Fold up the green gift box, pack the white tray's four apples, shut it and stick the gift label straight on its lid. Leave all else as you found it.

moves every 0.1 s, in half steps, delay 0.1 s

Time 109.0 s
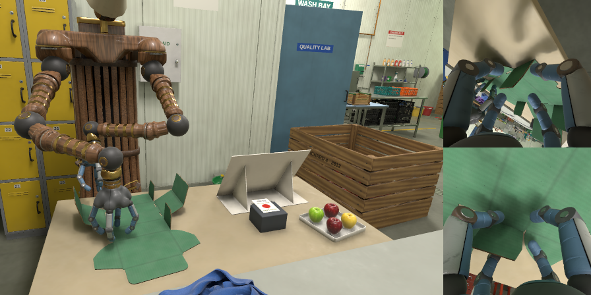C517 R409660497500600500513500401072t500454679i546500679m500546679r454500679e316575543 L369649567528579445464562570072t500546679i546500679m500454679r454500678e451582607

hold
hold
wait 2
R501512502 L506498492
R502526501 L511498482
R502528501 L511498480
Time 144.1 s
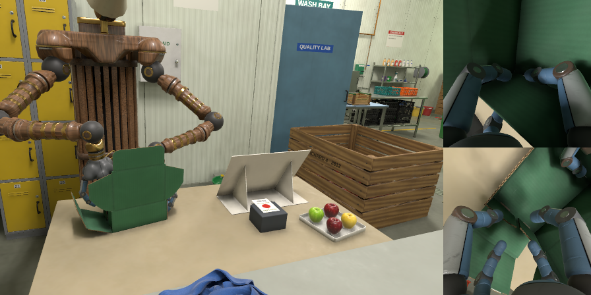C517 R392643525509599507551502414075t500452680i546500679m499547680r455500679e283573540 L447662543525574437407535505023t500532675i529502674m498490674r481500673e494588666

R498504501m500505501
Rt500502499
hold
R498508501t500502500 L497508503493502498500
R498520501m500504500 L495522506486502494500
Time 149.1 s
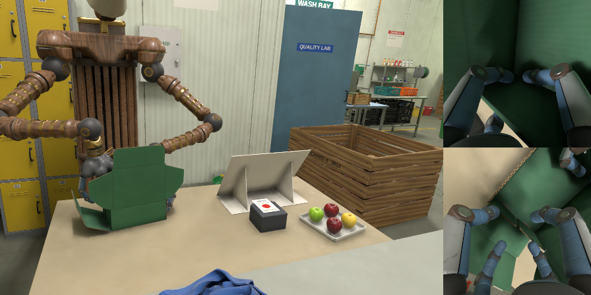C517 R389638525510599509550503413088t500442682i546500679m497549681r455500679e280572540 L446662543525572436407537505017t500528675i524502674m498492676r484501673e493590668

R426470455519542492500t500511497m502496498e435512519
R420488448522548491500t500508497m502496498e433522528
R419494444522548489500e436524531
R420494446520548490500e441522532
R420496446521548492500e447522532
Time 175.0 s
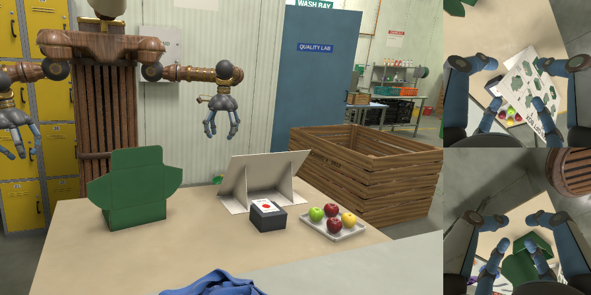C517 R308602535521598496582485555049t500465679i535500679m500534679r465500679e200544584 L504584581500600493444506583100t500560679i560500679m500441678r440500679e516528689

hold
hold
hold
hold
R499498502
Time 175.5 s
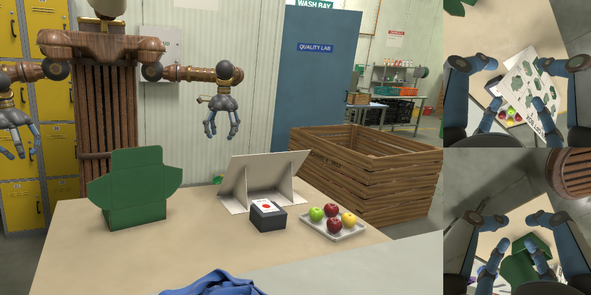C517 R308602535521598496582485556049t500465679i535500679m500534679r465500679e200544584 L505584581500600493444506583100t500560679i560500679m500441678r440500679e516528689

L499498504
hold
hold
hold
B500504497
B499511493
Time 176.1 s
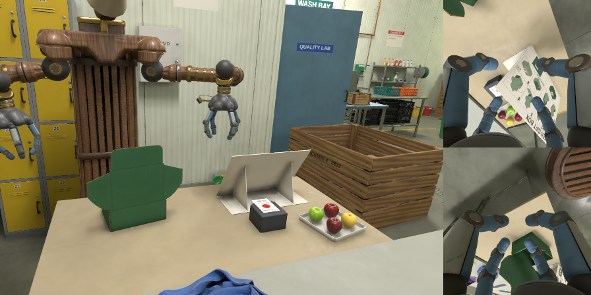C517 R308602535521598496582485556049t500465679i535500679m500534679r465500679e200544584 L505584582500600493444506583100t500560679i560500679m500441678r440500679e516528690

B498521487
B498530482
B498539477
B497546472
B496552468
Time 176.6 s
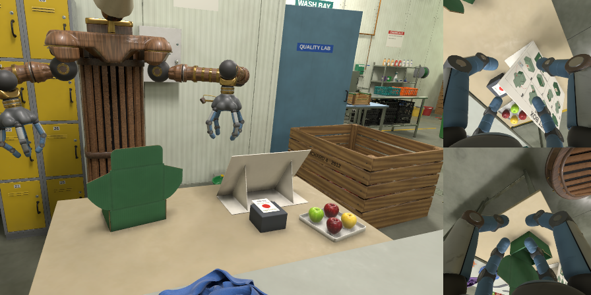C517 R310602543521598495585485551049t500465679i535500679m500534679r465500679e206544598 L510584579500600493449506586100t500560679i560500679m500441678r440500679e527528686

B497557465
L499498502 B497561463
B497563461
B496564460
B496565460
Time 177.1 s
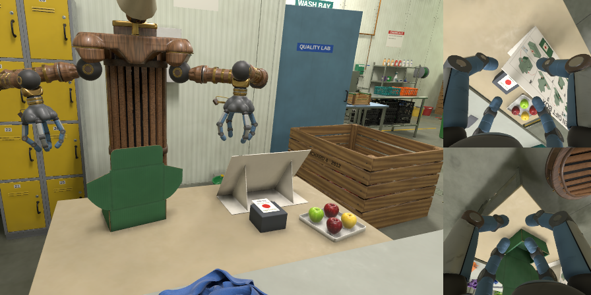C517 R320602563519598492591485539049t500465679i535500679m500534679r465500679e224544632 L523584570499600493461506592100t500560679i560500679m500441678r440500679e555528674

B497564461
B497561462
B497556465
B497551469
B497545473
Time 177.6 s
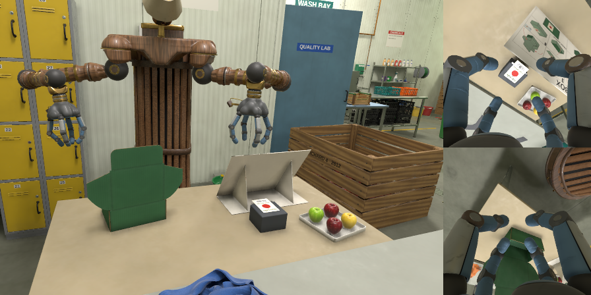C517 R334602583518598489596485525049t500465679i535500679m500534679r465500679e249544665 L535584560497600493475506597100t500560679i560500679m500441678r440500679e582528657

B497537476
B498529481
B499520488
B499511494
hold
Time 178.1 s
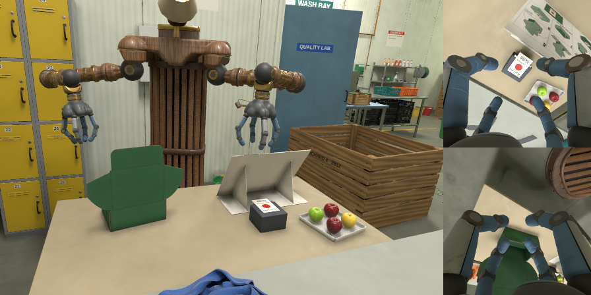C517 R343602592517598487598486517049t500465679i535500679m500534679r465500679e265544682 L542584553497600494483506598100t500560679i560500679m500441678r440500679e596528646

hold
hold
hold
hold
hold
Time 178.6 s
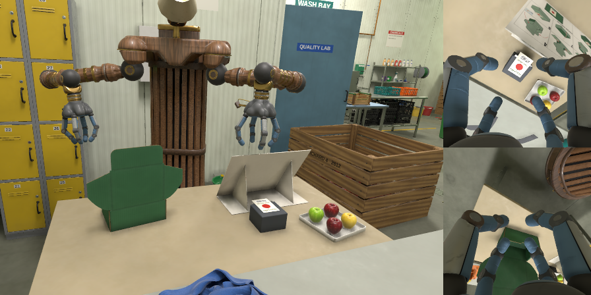C517 R342602593517598488598485516049t500465679i535500679m500534679r465500679e265544682 L541584553497600494483506598100t500560679i560500679m500441678r440500679e597528646

hold
hold
hold
L542514494500508500500
L585530485501516498500
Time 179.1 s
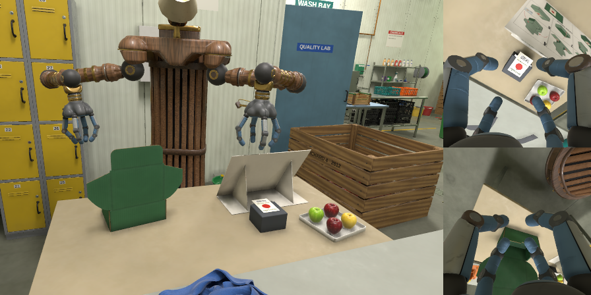C517 R343602593517598488598485516049t500465679i535500679m500534679r465500679e265544682 L542584552497600494485506599100t500560679i560500679m500441678r440500679e597528646

L606544484501520498500e506514515
L610554484502522499500e507516517
L611562486501522498500e503526510
L607566487501520496500e500532506
L605568488501520496500e497524497
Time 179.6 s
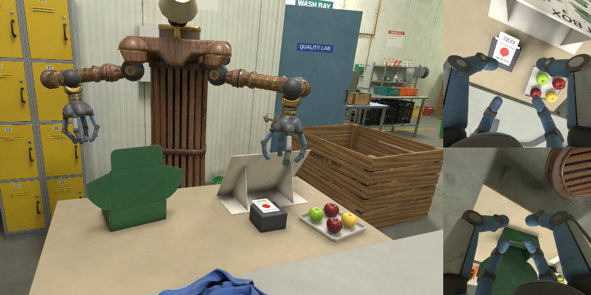C517 R343602593517598487598485516049t500465679i535500679m500534679r465500679e265544682 L572599548497600497505503600100t500560679i560500679m500441678r440500679e599534651

L604572491501520496500e494528495
L601570489501520496500e491530490
L601574489501518496500e488528481
L595580491501518496500e484530475
L587582491501516496500e479534471
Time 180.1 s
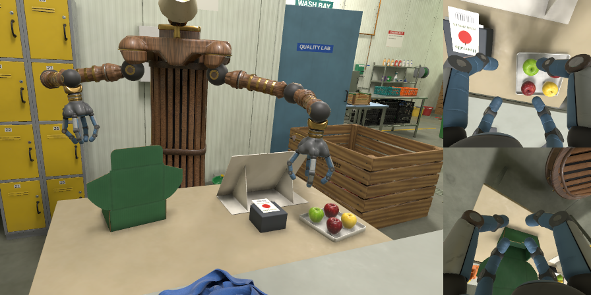C517 R343602593517598487598485516049t500465679i535500679m500534679r465500679e265544682 L600620544498600499523501597100t500560679i560500679m500441678r440500679e597542650

L563590494499512496500e478540469
L539588497499508496500e478542475
L516552499
L504514501
hold
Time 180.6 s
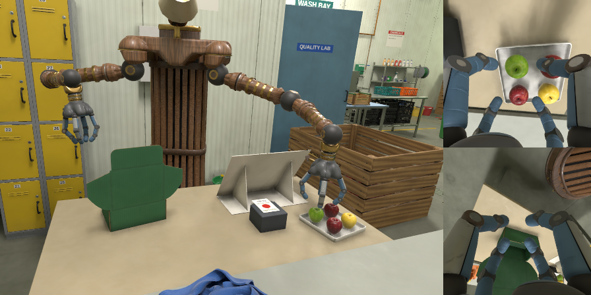C517 R343602593517598488598485516049t500465679i535500679m500534679r465500679e265544682 L613639543499600500531500595100t500560679i560500679m500441678r440500679e592551644

hold
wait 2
L498498501
hold
L498496501
hold
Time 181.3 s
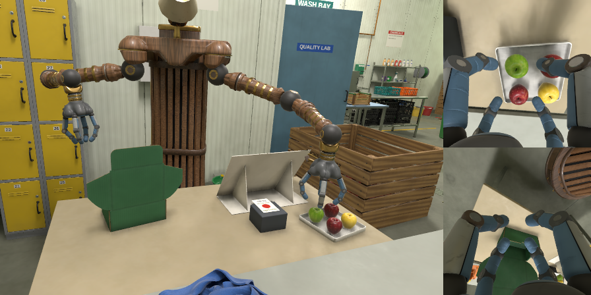C517 R343602593517598488598485516049t500465679i535500679m500534679r465500679e265544682 L613639542500600500531500595100t500560679i560500679m500441678r440500679e592551644

hold
hold
L495526510t500495500i495500500m500504500r505500500
L490554515
L491566513r505500500
L498562507t500496500i496500500m500504500r505500500e485528484
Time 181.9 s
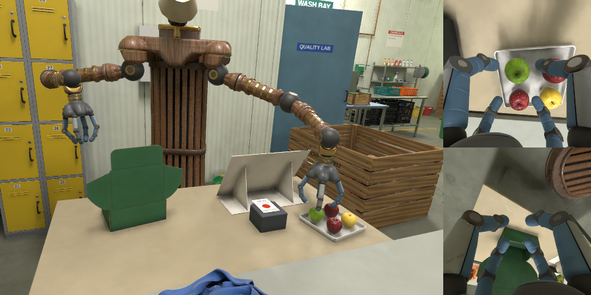C517 R343602593517598488598485516049t500465679i535500679m500534679r465500679e265544682 L612645544500600500531500595094t500557679i556500679m500443678r443500679e592555645

L499552502t500496500i496500500m500504500r505500500
L499536502t500496500i496500500m500504500r505500500
L499516502t500496500i496500500m500504500r505500500
L501502502t500496500i496500500m500504500r505500500
L499498502t500496500i496500500m500504500r505500500
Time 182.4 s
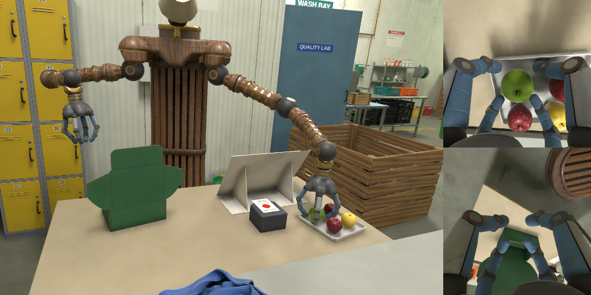C517 R343602593517598488598485516049t500465679i535500679m500534679r465500679e265544682 L612658544500600500531500595083t500551679i551500678m500448678r450500679e589560643

Lt500496500i496500500m500504500r505500500
Lt500496500i496500500m500504500r505500500
Lt500496500i496500500r505500500
Lt500496500i496500500m500504500r505500500
Lt500496500i496500500r505500500
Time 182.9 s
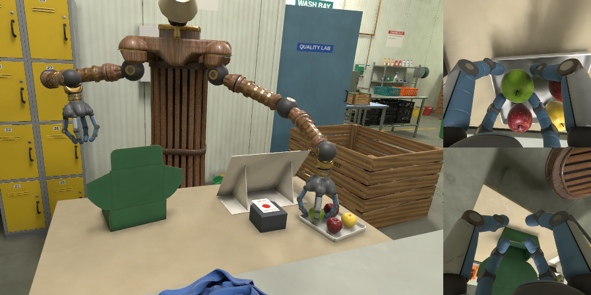C517 R343602593517598488598485516049t500465679i535500679m500534679r465500679e265544682 L612658544500600500531500595071t500545679i545500678m500454678r458500679e589560643

Lt500496500i496500500m500504500r505500500
Lt500496500i496500500r505500500
Lt500501500i496500500m500504501r499500500
L499496504t500501500i501500500r499500500
Lm500504500
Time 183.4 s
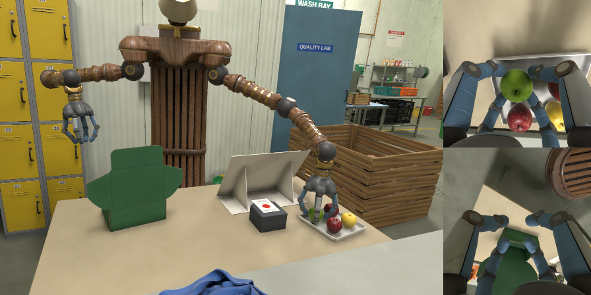C517 R343602593517598488598485516049t500465679i535500679m500534679r465500679e265544682 L612658544500600500531500595063t500542679i541500679m500460679r460499679e589560643

L501498502m500506500
Li499500500m500501500r502500500
Lt500494498i491500498m500508497r509500497
L499492502t500488495i484500494m500515493r517500493
L499480502t500484494i479500492m500520491r521501491
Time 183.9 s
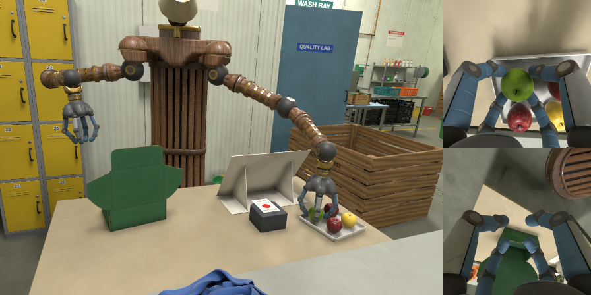C517 R343602593517598488598485516049t500465679i535500679m500534679r465500679e265544682 L612658544500600500531500595059t500541679i540500679m500463679r462499679e589560643

L499464502
L499448502t500486495
L494430502i481501492e513466502
L488414501e516456506
L473404502498500501500e518456511
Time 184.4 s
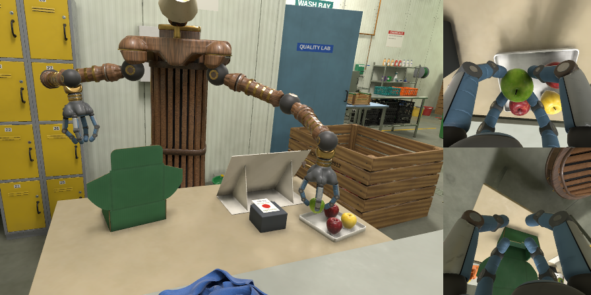C517 R343602593517598488598485516049t500465679i535500679m500534679r465500679e265544682 L611645545500600500531500595057t500540678i539500678m500463678r463500678e592555646

L451402502497500503500e518458518
L429404500495498504500e516462518
L410408499494498502500e512468513
L396416499492498502500e509474508
L389422499493498504500e505474503
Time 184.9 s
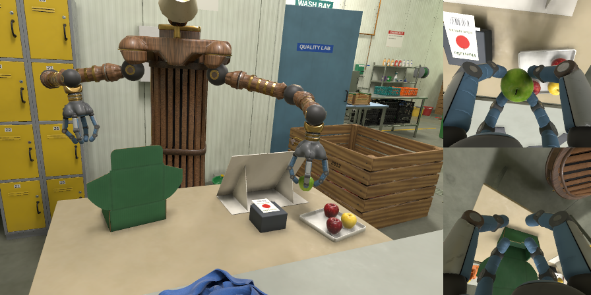C517 R343602593517598488598485516049t500465679i535500679m500534679r465500679e265544682 L593619544500600494530505595057t500540678i539500678m500464678r463500678e598544652

L384428501493498504500e501480496
L379432500491498505500e496486487
L377438501491498505500i481502492m501518492e495484483
L375444501491500505500e490488472
L372448504491500505500e486492467
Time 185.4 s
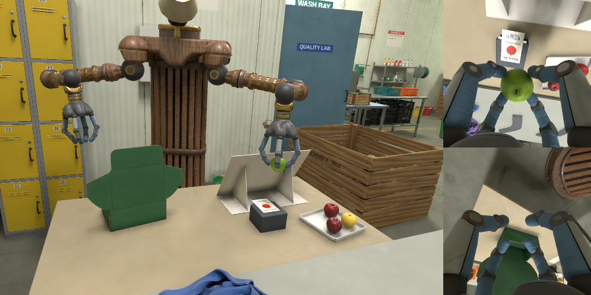C517 R343602593517598488598485516049t500465679i535500679m500534679r465500679e265544682 L561601544498599486528514595057t500540678i539500678m500464678r463500678e599537652

L370452505491498505500e485486465
L371458507491498505500e482488459
L369464509489498505500e476494453
L366474512487498504500e473502452
L367486516487496504500e468512447
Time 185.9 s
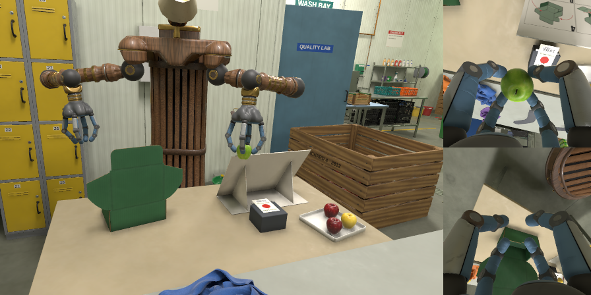C517 R343602593517598488598485516049t500465679i535500679m500534679r465500679e265544682 L525589545496597476525524594057t500540678i539500678m500464678r463500678e595534643

L367494516485496506500e463516444
L367502516485498506500e457514440
L368508518485498504500e449516434
L370514517485498504500e442522431
L369520515487498504500e430522425
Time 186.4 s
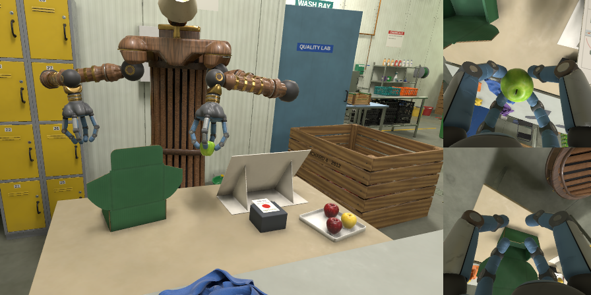C517 R343602593517598488598485516049t500465679i535500679m500534679r465500679e265544682 L487589548494592462521538590057t500540678i539500678m500464678r464500678e584537626

L370524511487496504500t500486494i481503492r518501492e419526422
L371526507487498504500e411528424
L373530500488498503500e401528427
L375536493492498502500e394528431
L377540486495500504500e391528440
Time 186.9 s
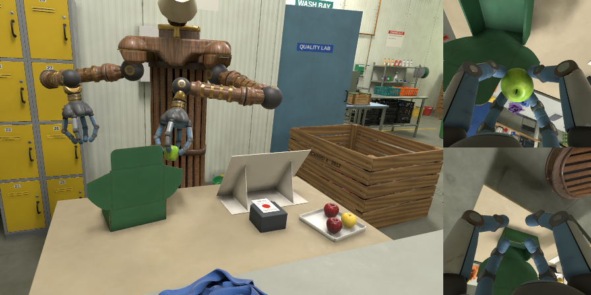C517 R343602593517598488598485516049t500465679i535500679m500534679r465500679e265544682 L450597549493587452517549586057t500541678i539501678m500464678r464500678e560543605

L383546478494500502500e394530450
L389554470494500502500e392532459
L400566465e402536470
L418574462e416540483
L441580463t500485494m500517494r518502493e436542494
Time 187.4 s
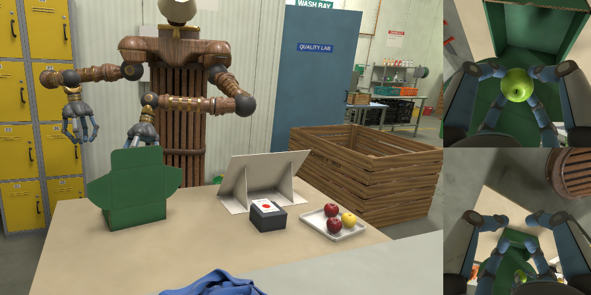C517 R343602593517598488598485516049t500465679i535500679m500534679r465500679e265544682 L418614540493586449516551584057t500541678i539501678m500464678r464500678e529551591

L466586468e457542502
L487568477e476534505
L501530489
L506502498
hold
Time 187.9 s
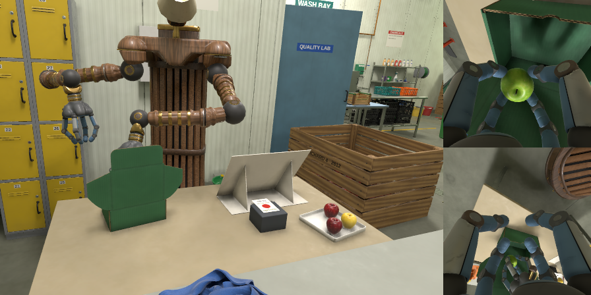C517 R343602593517598488598485516049t500465679i535500679m500534679r465500679e265544682 L411630534493586449516552584057t500541678i539501678m500464678r463500678e518560591

L504498501498500501500
hold
hold
hold
hold
L505498503
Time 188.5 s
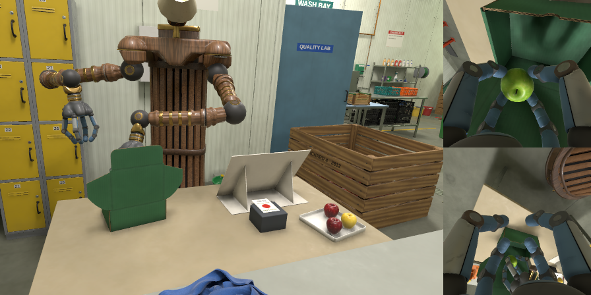C517 R343602593517598488598485516049t500465679i535500679m500534679r465500679e265544682 L411630534492585448516552584057t500541678i539501678m500464678r463500678e518560591

hold
hold
hold
L500530492
L498562480e483528507
L498578478e479534508
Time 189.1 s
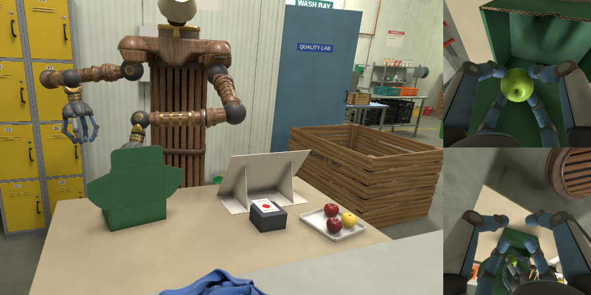C517 R343602593517598487598485516049t500465679i535500679m500534679r465500679e265544682 L411632533492585448516552584057t500541678i539501678m500464678r463500678e518562591

L498578478e478536509
L499574484e480534510
L500562485e480528510
L499544490e483522507
L500528494e487516504
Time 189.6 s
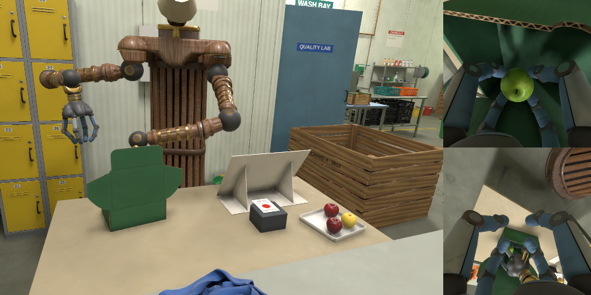C517 R343602593517598488598485516049t500465679i535500679m500534679r465500679e265543682 L410653527493585448516552584057t500541678i539501678m500464678r463500678e513570594

L501516498e490510503
L502510499i481504492m500517493r518503493e492504502
hold
hold
hold
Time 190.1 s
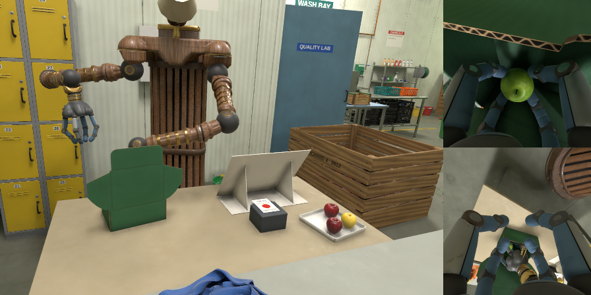C517 R343602593517598487598485516049t500465679i535500679m500534679r465500679e265543682 L410658525492585448516553584057t500541678i539501678m500464678r463500678e511572595

Lt500489496i485503494m500513495r514502495
L503498503t500496499i495501499m500504499r505501499
L502490506t500501500i501500500m500499500r499500500
L503476510t500501500i501500500m500499500
L504448515t500501499i502500499m500498499r498500499
L504422522t500502499i502500499m500498499r498500499e515466487
